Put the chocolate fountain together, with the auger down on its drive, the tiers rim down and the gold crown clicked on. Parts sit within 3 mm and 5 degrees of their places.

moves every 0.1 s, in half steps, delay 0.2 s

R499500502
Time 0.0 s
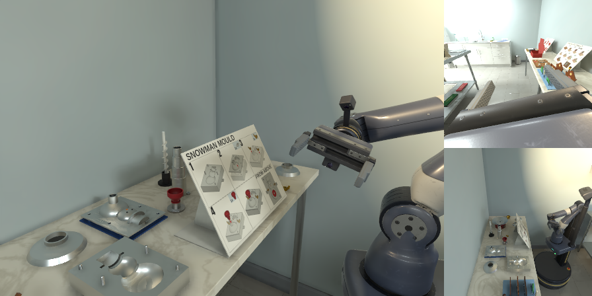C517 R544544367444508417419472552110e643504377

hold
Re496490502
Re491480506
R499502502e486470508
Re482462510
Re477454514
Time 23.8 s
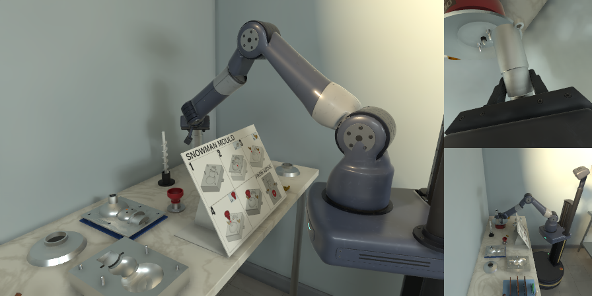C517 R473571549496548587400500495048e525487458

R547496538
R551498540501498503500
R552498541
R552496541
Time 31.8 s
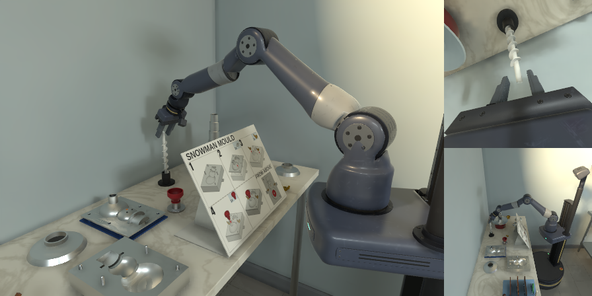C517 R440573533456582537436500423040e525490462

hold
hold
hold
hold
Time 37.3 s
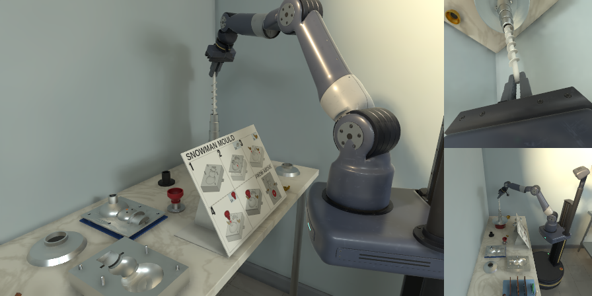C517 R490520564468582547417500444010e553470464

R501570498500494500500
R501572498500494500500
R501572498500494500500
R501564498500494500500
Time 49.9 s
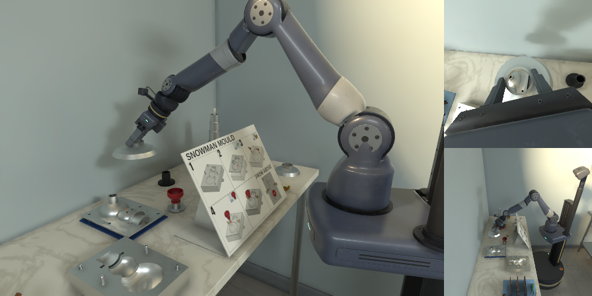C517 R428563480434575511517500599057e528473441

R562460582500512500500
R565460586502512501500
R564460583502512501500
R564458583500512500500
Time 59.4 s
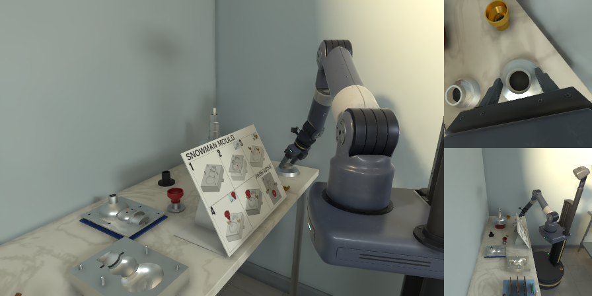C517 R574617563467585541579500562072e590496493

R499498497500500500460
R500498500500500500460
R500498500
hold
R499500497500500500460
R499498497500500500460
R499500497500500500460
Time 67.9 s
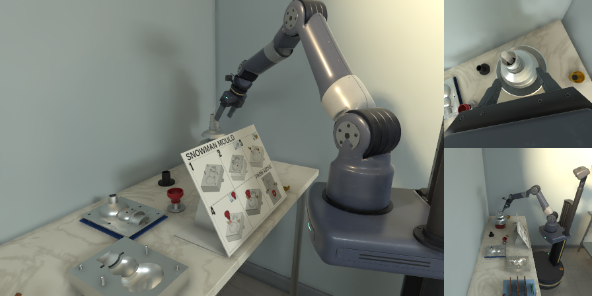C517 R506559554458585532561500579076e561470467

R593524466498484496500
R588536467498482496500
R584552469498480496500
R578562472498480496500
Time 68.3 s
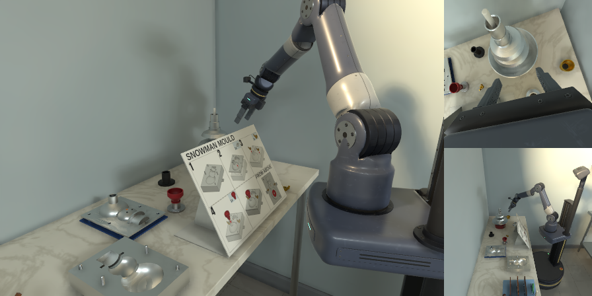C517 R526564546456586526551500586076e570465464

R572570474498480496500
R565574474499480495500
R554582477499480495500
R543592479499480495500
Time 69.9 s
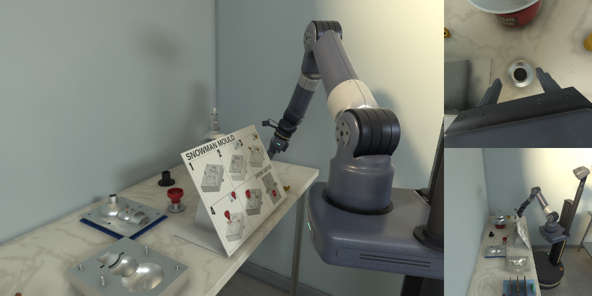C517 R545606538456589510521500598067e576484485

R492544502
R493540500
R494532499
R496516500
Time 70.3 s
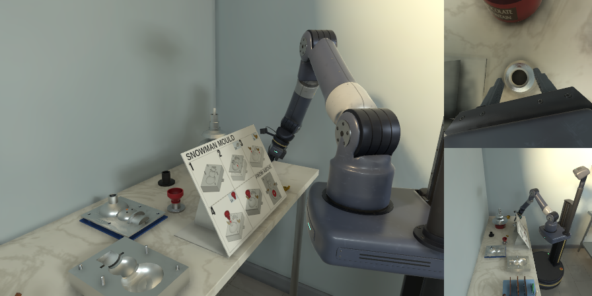C517 R543616539456589509521500598066e574491490

R498504499
hold
hold
hold
hold
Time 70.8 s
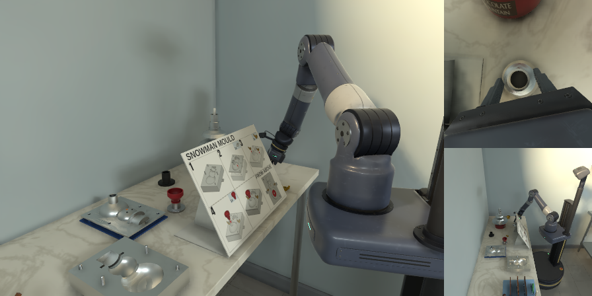C517 R543618539456589510521500598066e574493491

R498498499
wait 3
R501500498500500500460
R501500498500500500460
R501500498500500500460
R498498499500500500460
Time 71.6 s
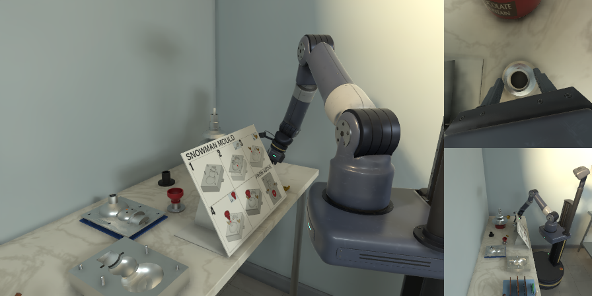C517 R542618539456589509521500598059e574493491

R498500499500500500460
R498500499500500500490
R501500498500500500490
R501500498500500500490
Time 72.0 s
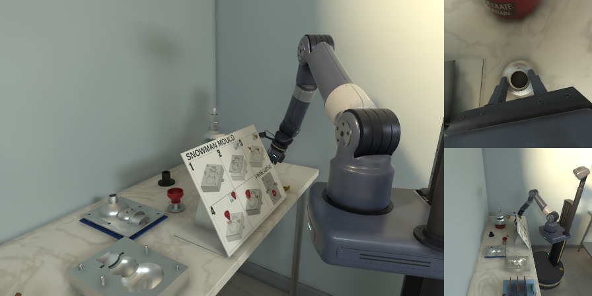C517 R542618539456589509521500598045e574492491

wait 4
R498476499
R498448499
R500420500500506500500
R500404500500510500500
R497394501500512500500
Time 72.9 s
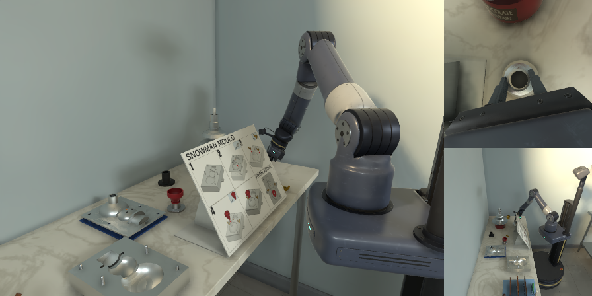C517 R542611539456589510521500598045e574486486

R495392501500516500500
R489394503500518500500
R487390506500520500500
R484390507500520500500
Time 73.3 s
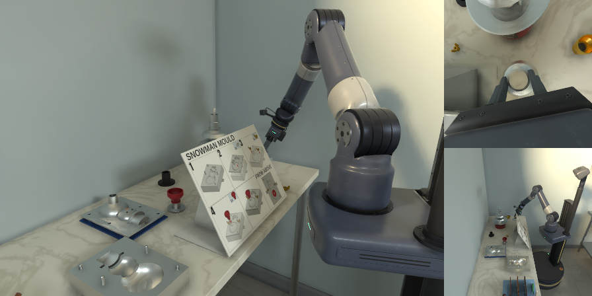C517 R541588539457589515532500595045e575471473

R479388511500520500500
R470396515500520500500
R461398518499520502500
R451414519499516502500
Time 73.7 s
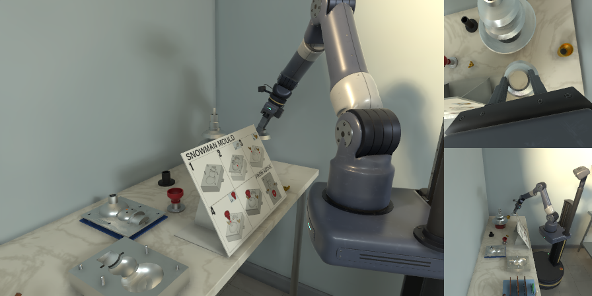C517 R537564542460589521546500589045e574462460

R447432522500512500500
R453454520500508500500
R462470517500506500500
R460474516502506501500
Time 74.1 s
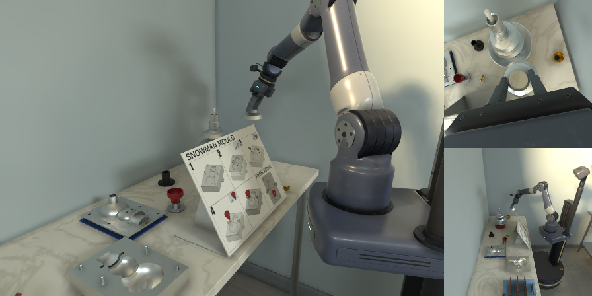C517 R527547546463589525556500583045e571461458

R451472519502506501500
R434472528500506500500
R420474536500508500500
R415482535500508500500
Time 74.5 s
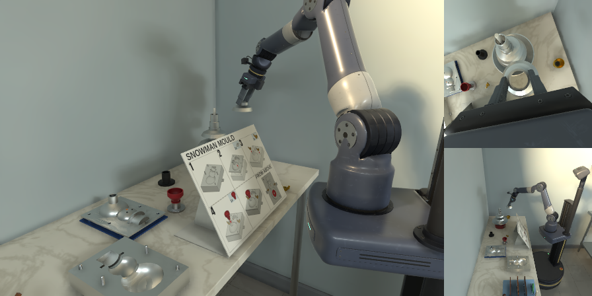C517 R517542551464589527560500580045e566464461

R414490534502506501500
R423500530502504501500
R435510526
R459524517502502501500
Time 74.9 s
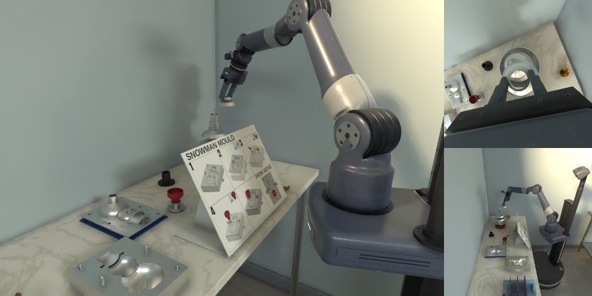C517 R499539559465589529563500577045e556473468

R480534506
R496522500
hold
hold
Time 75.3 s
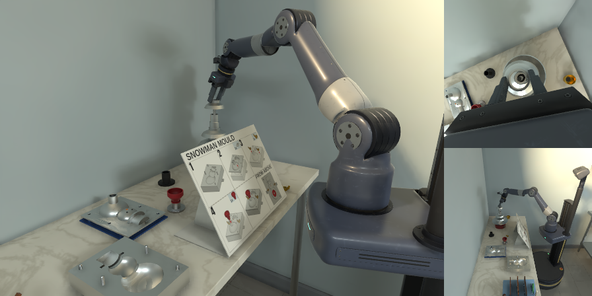C517 R491545562466589530564500576045e552478472

hold
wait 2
R502516497499500502500
R502536497
R503544499
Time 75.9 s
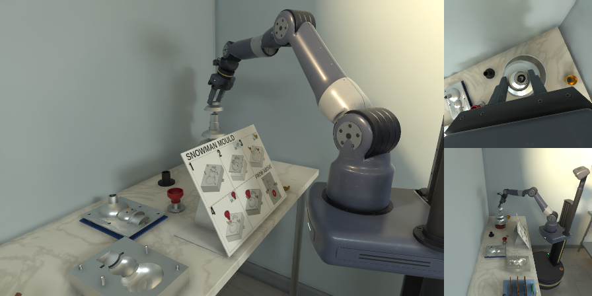C517 R491545562465589530564500577045e552478472

R503540499500500500500
R502536497
R501530498
R501530498
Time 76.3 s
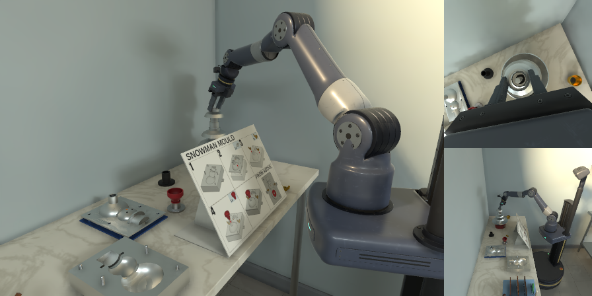C517 R491555562465589529564501577045e551480474

R503530499
R501526498
R501520498
R501510498
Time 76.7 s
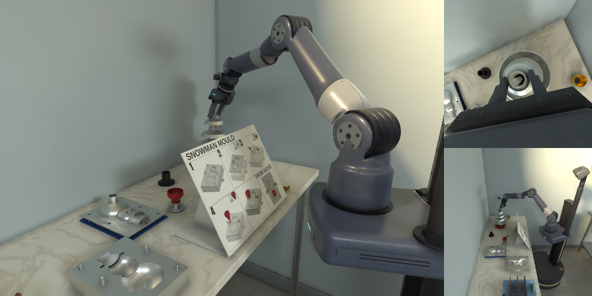C517 R491561562465589529564501577045e550482475

hold
hold
R503500499498500499521
R503498499
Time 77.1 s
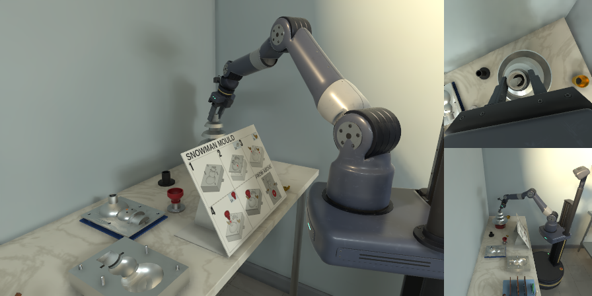C517 R491563562465589529564500577045e550482475

hold
hold
hold
hold
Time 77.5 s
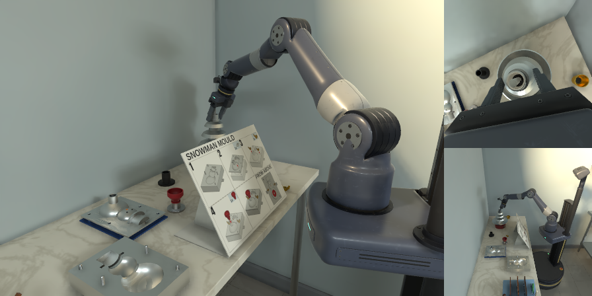C517 R491563562465589528564501576066e550482475

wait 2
R510476492502500501522
R519454484
R525440478
R524444480500502500500
R522464490
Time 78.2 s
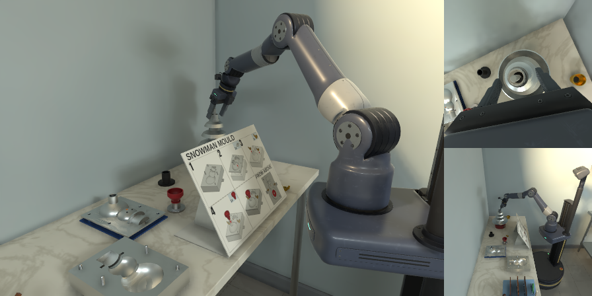C517 R494556560465589529564500576084e553477471

R525490501500504500500
R537520516500510500500
R553538528500514500500
R570552538502518501500
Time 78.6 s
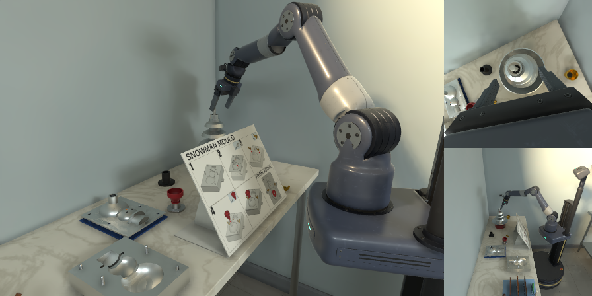C517 R498551559465589530566500575088e555474469

R580556542503520502500
R583560544503522502500
R582560543502522501500
R582560543502522501500
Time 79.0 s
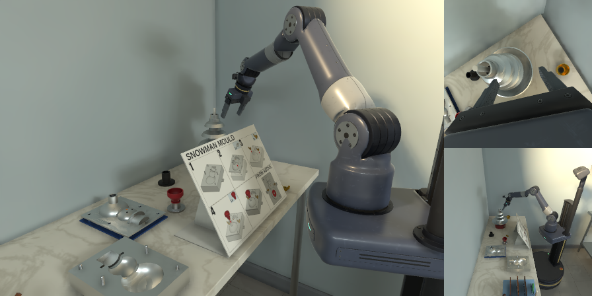C517 R514563567469588536576500565088e561477475

R583560544503522502500
R583560544504522500500
R582562543504522500500
R573568542503520499500
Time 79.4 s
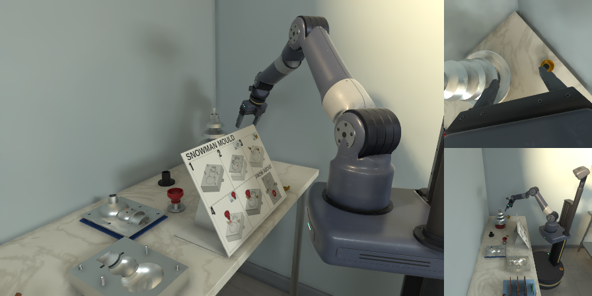C517 R532576577474587542586501551088e567483483

R559576541502516501500
R539584536502512501500
R522588532503508499500
R505570522503504499500
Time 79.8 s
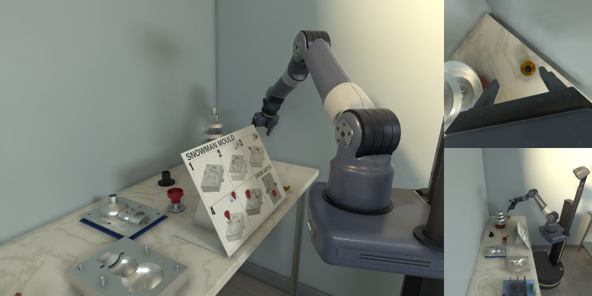C517 R547592587480586546592501539088e571496492

R499550513
R497526505
hold
hold
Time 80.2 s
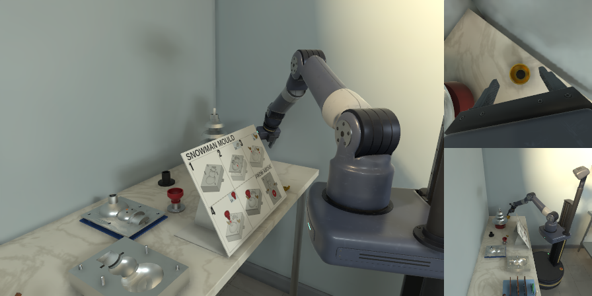C517 R548607591481586547593500537088e570505497

hold
R499514502500500500490
R499532506
R497544510
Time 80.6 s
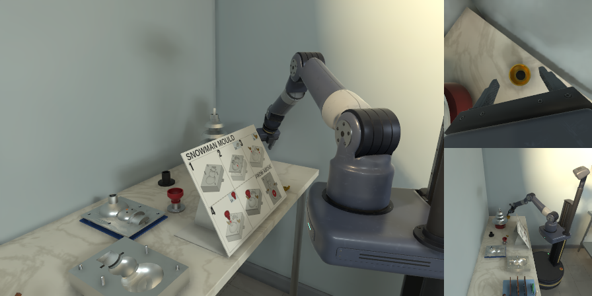C517 R548608592481586548593500537083e570506497

R495544511
R496538507
R497530505
R499516502
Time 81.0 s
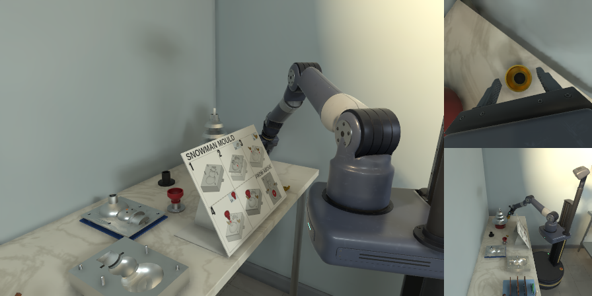C517 R547617594481586547593500537078e569515500

hold
hold
hold
hold
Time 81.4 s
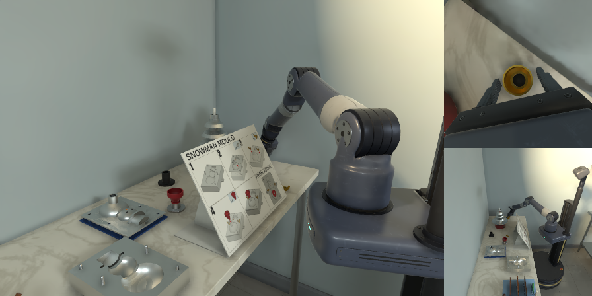C517 R547620594481586548593500537078e569517501

R499498497500500500460
R499498497500500500460
R499498497502500501460
R501498498502500501460
R501498498500500500460
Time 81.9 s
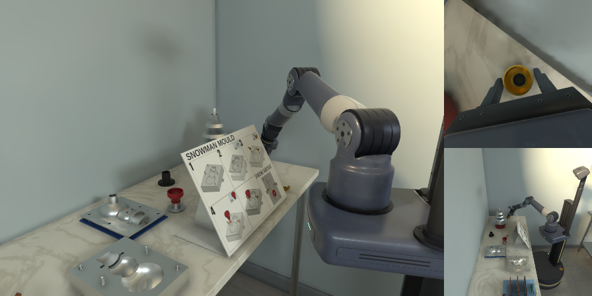C517 R547620594481586548593500537057e569517500

R500498500500500500490
R500498500500500500490
R499498497500500500490
hold
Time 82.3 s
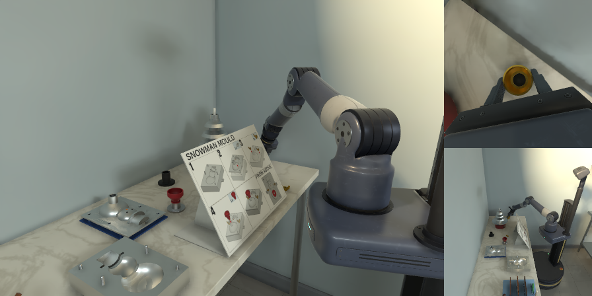C517 R547620595481586548593500537056e569517501

hold
R501498498
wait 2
R501476498
R499448497
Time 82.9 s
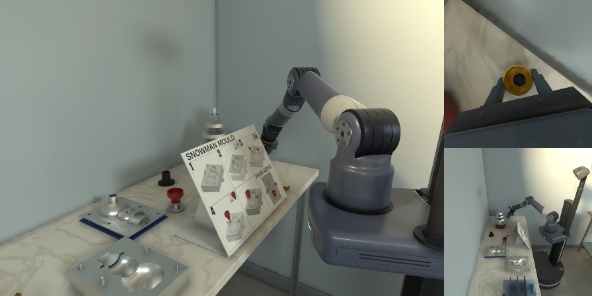C517 R547620594481586548593500537056e569517500

R499422497
R496408495500498500500
R488402493500494500500
R478400486500492500500
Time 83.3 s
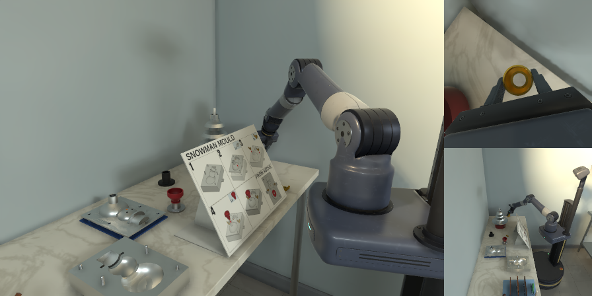C517 R547605594481586548593500537056e570507497

R464406478500490500500
R455408470500488500500
R448412466500486500500
R442412465500486500500
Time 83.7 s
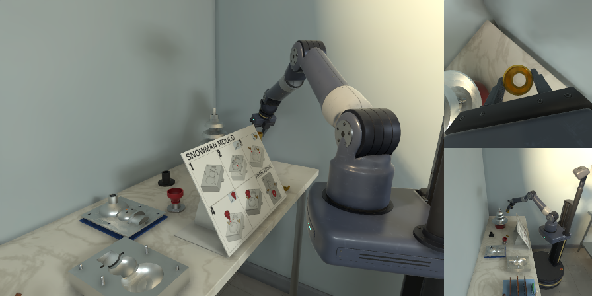C517 R540585590477586546590500544056e568494490

R438414463500484500500
R440416464500484500500
R440414464500484500500
R440414464500484500500
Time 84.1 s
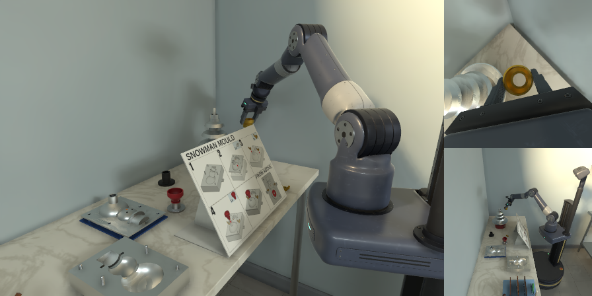C517 R527567583472586544584500554056e564483482

R440418461499484502500
R438420460499484502500
R436432459500484500500
R432446458500482500500
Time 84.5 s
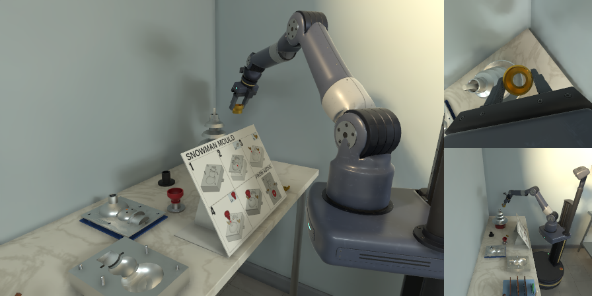C517 R515551576468586541578500562056e562478477

R428464456500482500500
R428486456500482500500
R438506463500486500500
R453522469500490500500
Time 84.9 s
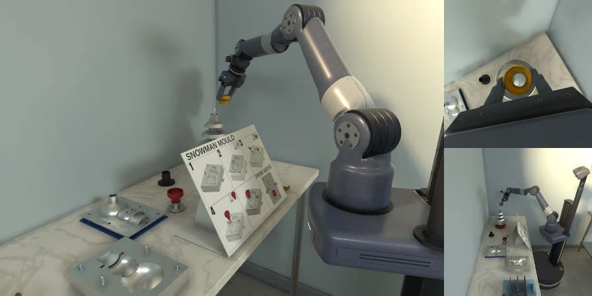C517 R498541566463586536568499573056e556475471

R475534483499494502500
R491538492
R501524498
R501506498
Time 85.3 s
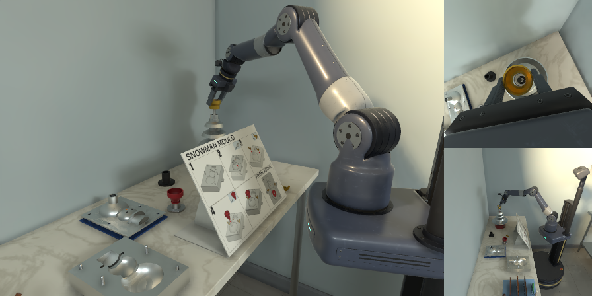C517 R491547562461586533565500576056e553476470

hold
hold
R502510497
R502522497501500498500
R502524497
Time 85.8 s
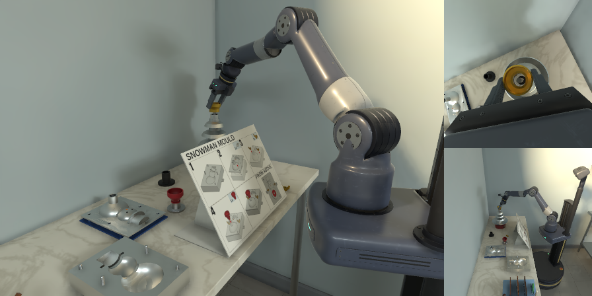C517 R491549562460586533564500576056e553476471

R501520498
R501520498
R501518498
hold
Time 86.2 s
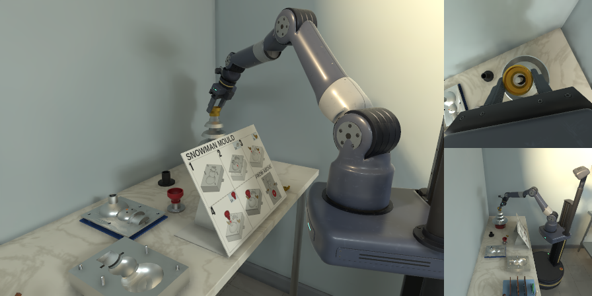C517 R491554562461586534564499576056e552477472

R503516499
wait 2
R501510498
R501504498
R501498498
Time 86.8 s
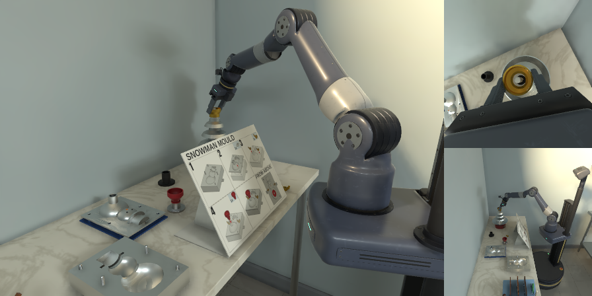C517 R491554562460585534565500576056e552477472

R503494499
hold
hold
hold
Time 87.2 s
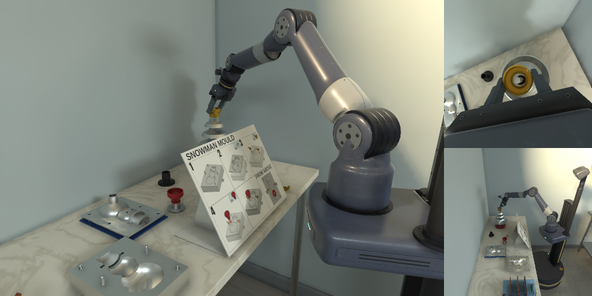C517 R491554562461586533564500576056e552477472

R502496497
R502500497
hold
hold
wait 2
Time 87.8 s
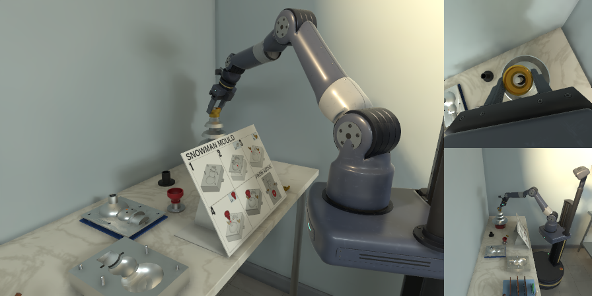C517 R491554562461586533564500576056e552477472

R503502499
hold
hold
R503502499500500500521
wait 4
